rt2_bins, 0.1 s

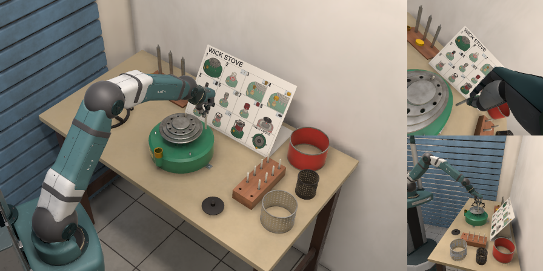R 673 269 239, 5 2 -100, 92 38 6, 0, tips 15 38 125, 16 55 125, 7 44 64. Base. Camera -6 -870 1427, 36 61 -70, 86 -51 0

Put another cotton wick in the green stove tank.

0 126 145 131 129 128 134 255 128 128 128 128 128 128 128 128 128 128 128 128
